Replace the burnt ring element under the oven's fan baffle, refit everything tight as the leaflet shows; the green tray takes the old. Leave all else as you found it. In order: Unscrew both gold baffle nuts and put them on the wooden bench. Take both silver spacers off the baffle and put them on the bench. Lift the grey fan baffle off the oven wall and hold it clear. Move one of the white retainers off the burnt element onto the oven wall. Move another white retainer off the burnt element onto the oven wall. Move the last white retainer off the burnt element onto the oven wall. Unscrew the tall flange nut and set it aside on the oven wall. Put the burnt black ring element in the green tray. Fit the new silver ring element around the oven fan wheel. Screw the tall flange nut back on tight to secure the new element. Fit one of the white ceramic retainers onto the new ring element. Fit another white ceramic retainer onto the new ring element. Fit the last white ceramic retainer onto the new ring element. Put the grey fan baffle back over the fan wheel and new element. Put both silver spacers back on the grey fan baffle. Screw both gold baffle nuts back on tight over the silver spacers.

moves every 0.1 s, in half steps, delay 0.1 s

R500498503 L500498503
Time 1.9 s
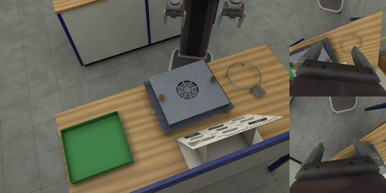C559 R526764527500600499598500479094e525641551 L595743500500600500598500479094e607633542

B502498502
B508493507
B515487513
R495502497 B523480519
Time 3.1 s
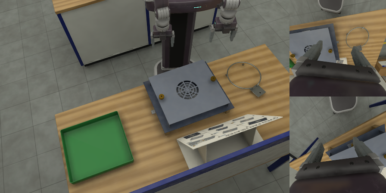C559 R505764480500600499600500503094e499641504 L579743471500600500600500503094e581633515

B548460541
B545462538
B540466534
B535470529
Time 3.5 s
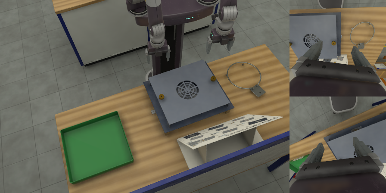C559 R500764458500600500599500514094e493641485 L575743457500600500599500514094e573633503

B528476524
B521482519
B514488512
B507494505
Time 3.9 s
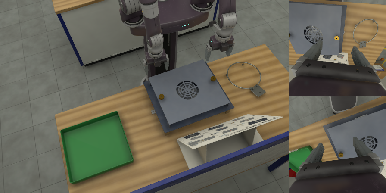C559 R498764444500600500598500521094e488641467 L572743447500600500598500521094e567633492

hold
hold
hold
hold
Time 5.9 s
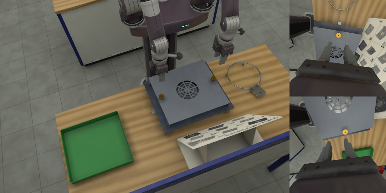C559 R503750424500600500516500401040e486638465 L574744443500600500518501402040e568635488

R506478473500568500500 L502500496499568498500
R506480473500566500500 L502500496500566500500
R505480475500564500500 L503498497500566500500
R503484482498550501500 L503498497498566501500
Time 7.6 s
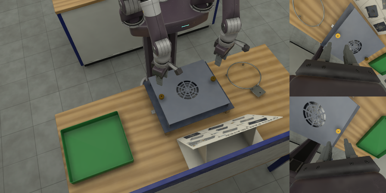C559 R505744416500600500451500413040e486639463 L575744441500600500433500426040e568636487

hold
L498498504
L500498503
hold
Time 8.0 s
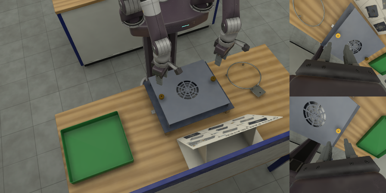C559 R505744416500600500451500413040e486639464 L575744441500600500433500426040e568636487

R500502503 L500502503
R500512503e500512497 L500512503e500512497
R498526501e500528497 L498526501e500526497
R498538501e500538497 L498538501e500538497
R498544501e502542496 L498544501e500542494
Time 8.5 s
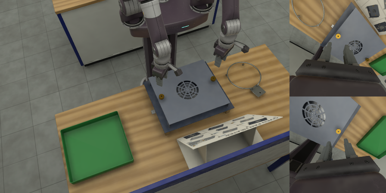C559 R505747416500600500451500413040e486642463 L575747441500600500433500426040e568638487

R500542503e502540496 L500542503e502540496
R500534503e500536500 L500534503e500536500
R500532503e500536500 L500532503e500536500
R500532503e500536500 L500532503e500536500
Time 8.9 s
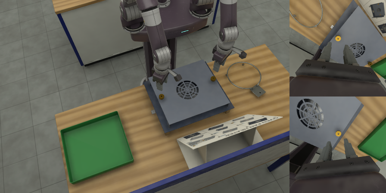C559 R505758416500600500451500413040e486652463 L575758441500600500433500426040e568649486

R498534501e500536500 L498534501e500536500
R498536501e499538498 L498536501e502538499
R498536501e500536500 L498534501e500536500
R500536503e500536500 L500534503e502536499
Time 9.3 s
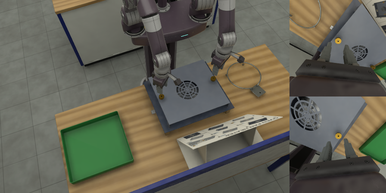C559 R505766416500600500451500413040e486661463 L575766441500600500433500426040e568657486

R500534503e500536500 L500534503e502536499
R500532503e500536500 L498534501e500536500
R498528501e498534501 L498528501e500534503
R498520501e497528505 L500518503e499528508
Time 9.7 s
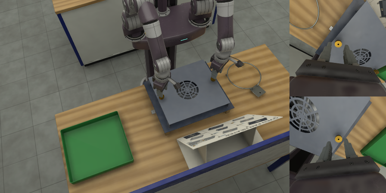C559 R505774416500600500451500413040e486668463 L575774441500600500433500426040e568665486

hold
R500498503
L498500501
hold
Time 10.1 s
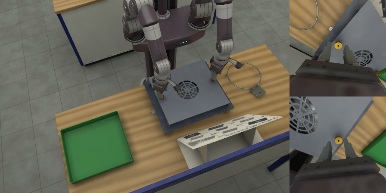C559 R505775416500600500451500413040e486670463 L575775441500600500433500426040e568667487

hold
R498508501 L497506503
R496518501 L493516504
R494528500 L490526504
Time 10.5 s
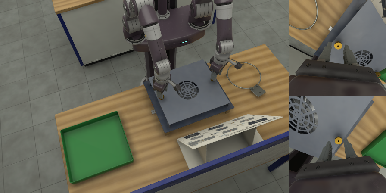C559 R505777416500600500451500413040e486671462 L575776441500600500433500426040e568668486

R496534501 L491534505
R497532503 L495532504
R497526503 L497524503
R498512501 L498512504
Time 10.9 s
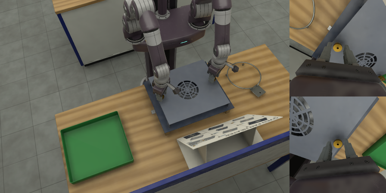C559 R504784416500600500451500413040e487674459 L574783442500600500433500426040e568671482

hold
R500498503
hold
R500500503499492498460 L500498500500492500460
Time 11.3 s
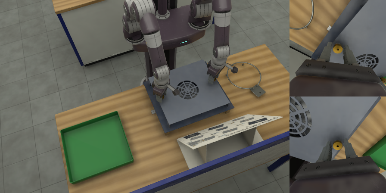C559 R504785416500600500451500413040e487675459 L573784442500600500433500426040e568671482

R498500501499452498500 L500498500500450500500
R498498501500408500500 L498498501500406500500
R500498503502386499500 L498498501500388500500
R500498503502384499500 L498498501500384500500
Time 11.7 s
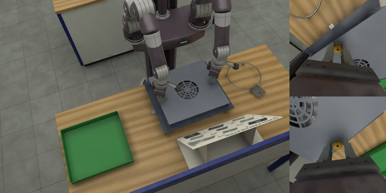C559 R504785416500600500485500401026e487675459 L573784442500600500465500406026e568671482

R498498501502384499500 L498498501499384498500
R498498501502382499500 L498498501499384498500
R498498501500384500500 L498498501500384500500
R498498501502384499500 L498498501500384500500
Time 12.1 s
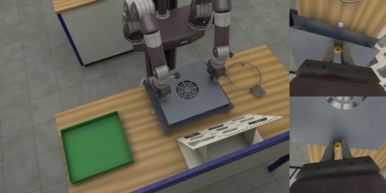C559 R504785416500600500575500434025e487675459 L573784442500600500559500419025e568671482

R498498501502382499500 L498498501500382500500
R498498501500384500500 L498498501500384500500
R498498501500384500500 L498498501500384500500
R500498500502384499500 L500498503502384499500
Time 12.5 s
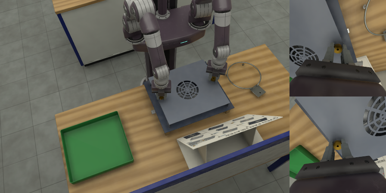C559 R504785416500600500598500517025e487675459 L573784442500600500600500495025e568671482

R500498500502384499500 L500498503502384499500
R500498500500384500500 L498498501500384500500
R500498500500384500500 L498498501500384500500
R501498502502382499500 L500498503502384499500
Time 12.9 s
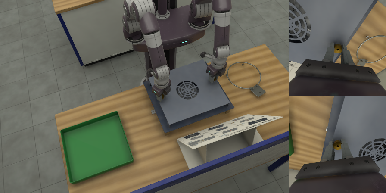C559 R504785416499600500548500588025e487675459 L573784442500600500566500575025e568671482

R501498502502384499500 L500498503502384499500
R501498502502384499500 L500498503502382499500
R500498503502382499500 L498498501502384499500
R500498503502384499500 L498498501502386499500
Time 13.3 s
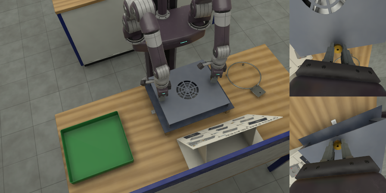C559 R504785416499600499462500593025e487675459 L573784442500600500483500599025e568671482

R500498503502384499500 L498498501500384500500
R500498503502382499500 L500498503500382500500
R500498503503384500500 L500498503500384500500
R500498503503392500500 L500498503500392500500
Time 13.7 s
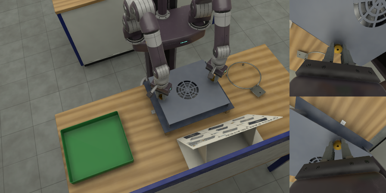C559 R504785416500600499404500528025e487675459 L573784442500600500413500549025e568671482

R500498503502434499500 L500500503500434500500
hold
hold
L498500501500500500500
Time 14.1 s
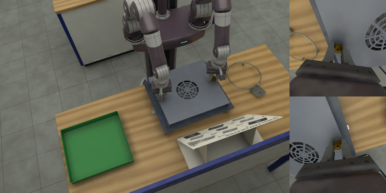C559 R504785416500600499401500489025e487675459 L573784442500600500401500511025e568671482

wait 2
R500498503500548500510 L500500503500550500510
R500498503500598500500 L500500503500600500500
R500498500500614500500 L500498503500614500500
R500498500500616500500 L498498501500616500500
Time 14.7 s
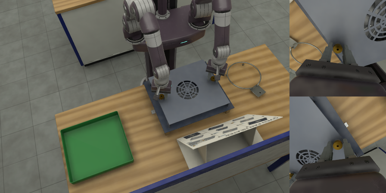C559 R504785416500600500407500536035e487675459 L573784442500600500417500556035e568671482

R500498503500616500500 L498498501500616500500
R500498503498616501500 L498498501500614500500
R498498501498616501500 L501498502500616500500
R498498501500616500500 L501498502501618502500
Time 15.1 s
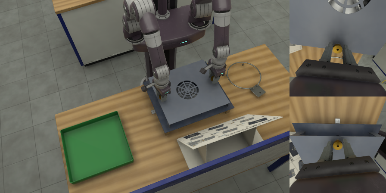C559 R504785416500600500459500591035e487675459 L573784442500600500479500598035e568671482

R498498501500616500500 L500498503501618502500
R501498502500616500500 L498500501500616500500
R501498502500616500500 L498500501500614500500
R500498503500618503500 L500498503500616500500
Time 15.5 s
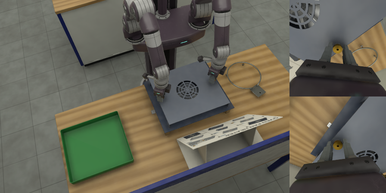C559 R504785416500600500555500584035e487675459 L573784442500600500572499569035e568671482

R498500501500616503500 L500498503500616500500
R500500503500614500500 L498498501500616500500
R500498503499616498500 L500498500500616500500
R498498501498616501500 L501498502500614500500
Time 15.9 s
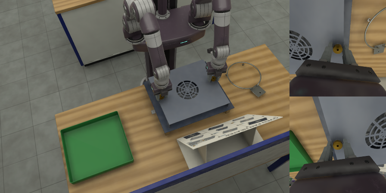C559 R504785416500600500599500510035e487675459 L573784442501600500599499487035e568671483

R498498501500616500500 L500498503500616500500
R500498503500616500500 L498498501500618500500
R500498503498616501500 L498498501500616500500
R500498503498616501500 L500498503500614500500
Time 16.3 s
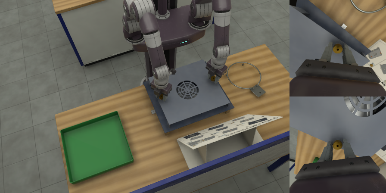C559 R504785416500600500570500429035e487675459 L573784442500600500552500415035e568671483

R500498503500616500500 L500498503500616500500
R498498501500616500500 L498498501500616500500
R500500500498614501500 L498498501500614500500
R500500500498616501500 L500500503500616500500
